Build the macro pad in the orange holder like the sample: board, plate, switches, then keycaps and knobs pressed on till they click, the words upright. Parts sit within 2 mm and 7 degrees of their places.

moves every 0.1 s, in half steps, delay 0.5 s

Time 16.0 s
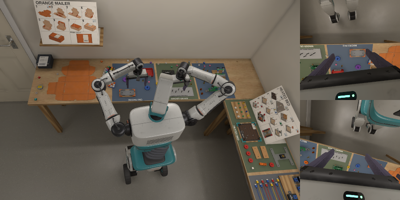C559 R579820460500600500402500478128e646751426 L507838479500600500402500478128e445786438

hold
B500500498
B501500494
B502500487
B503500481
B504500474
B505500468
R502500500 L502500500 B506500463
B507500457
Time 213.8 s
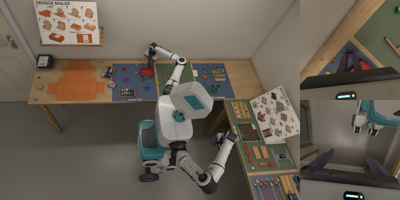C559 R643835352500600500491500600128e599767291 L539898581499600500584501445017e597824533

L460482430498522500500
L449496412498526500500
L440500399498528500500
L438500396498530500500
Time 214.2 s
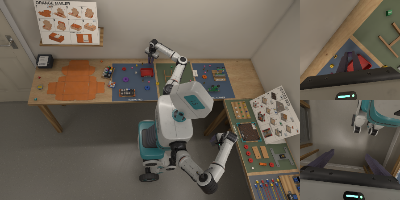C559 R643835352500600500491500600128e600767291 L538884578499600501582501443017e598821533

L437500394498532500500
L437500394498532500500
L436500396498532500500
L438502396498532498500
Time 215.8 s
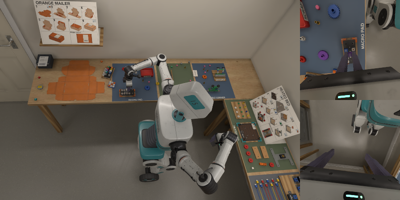C559 R643835352500600500491500600128e600767291 L489883496500600501511501401017e551823536

hold
hold
hold
hold
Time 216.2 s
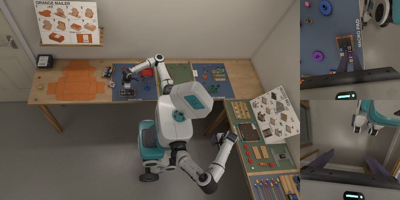C559 R643835352500600500491500600128e600767291 L488886494500600500509500400017e550824536

hold
L500504500
L500510500
L500516500500502500500
L498518500
L500516500
L500510500
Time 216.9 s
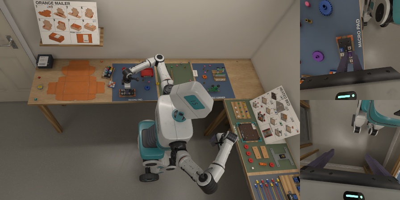C559 R643835352500600500491500600128e600767291 L488887494500600500510500400017e550824536

L500506500
L500504500
L500504500
hold
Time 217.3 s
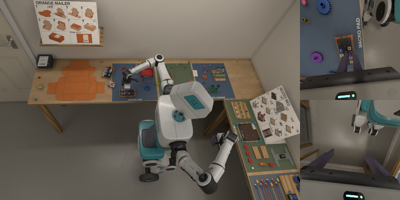C559 R643835352500600500491500600128e600767291 L488890494500600500509500400017e550824536

hold
L500504500500500500510
L500504500500500500506
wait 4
L500494500
L500486500
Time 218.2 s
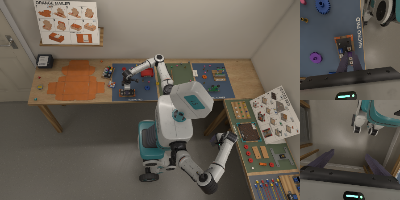C559 R643835352500600500491500600128e600767291 L488891494500600500509500400021e550824536

L498480500
L498478500
L498484500
L500492500
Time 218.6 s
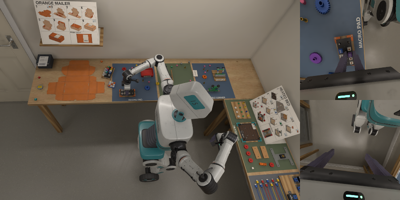C559 R643835352500600500491500600128e600767291 L488891494500600500509500400023e550824536

hold
hold
L500500500500500500477
hold
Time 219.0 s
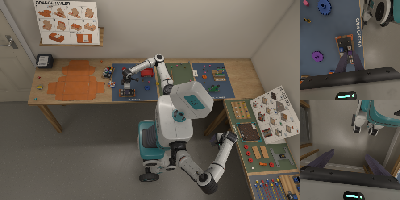C559 R643835352500600500491500600128e600767291 L487887494500600500509500400023e550824536

hold
hold
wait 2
L500504500
L500510500
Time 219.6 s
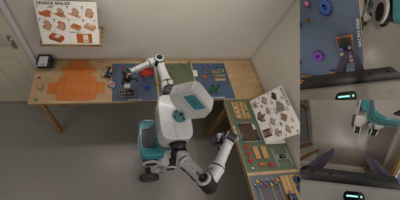C559 R643835352500600500491500600128e600767291 L487886494500600500509500400013e550824536

L500516500
L500522500
L500524500
L500530500
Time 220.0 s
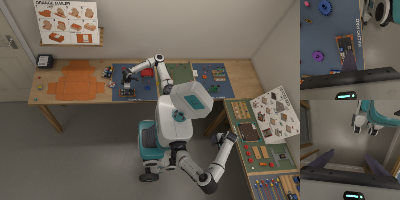C559 R643835352500600500491500600128e600767291 L487887494500600500509500400000e550824536

L500530500
L500532500
hold
hold
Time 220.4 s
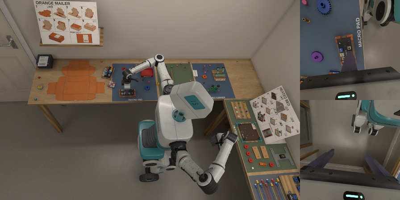C559 R643836352500600500491500600128e600767291 L487889494499600501509501400000e550824536

L500514500
L500498500500500498527
L500484500
L500472502
L502470510
L505476528
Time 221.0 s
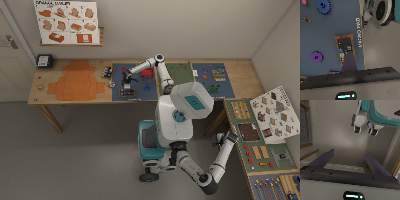C559 R643836352500600500491500600128e600767290 L487889494499600501508501400000e550824536

L511486557
L518496584
L522500606
L523502620
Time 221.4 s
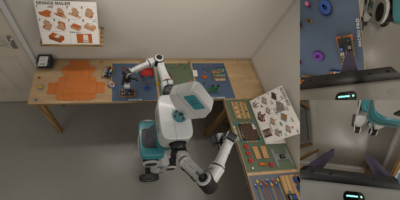C559 R643835352500600500491500600128e600767291 L487885495500600501509501400015e550823536

L523502624
L525500623
L526500625
L524500626
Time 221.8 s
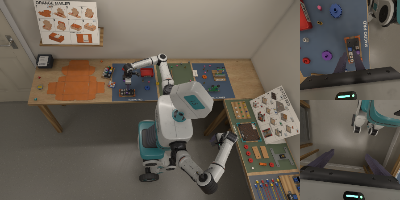C559 R643835352500600500491500600128e600767291 L490882509500600500509500400027e561822538

L524500626
L523500624
L522500618
L518500608
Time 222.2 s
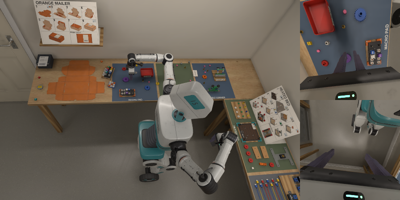C559 R643835352500600500491500600128e600767291 L496882537500600500508500400027e571821538

L514504583
L508510555
L503518528
L500524508
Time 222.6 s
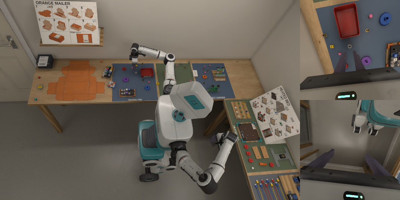C559 R643835352500600500491500600128e600767290 L502882564500600500508500400027e571821538

L498516502
L500506500500500500500
hold
hold
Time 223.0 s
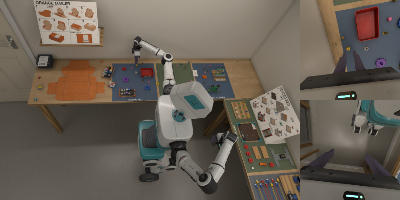C559 R643835352500600500491500600128e600767290 L505884580500600500508500400027e567822538

hold
hold
hold
L500508500500502500500
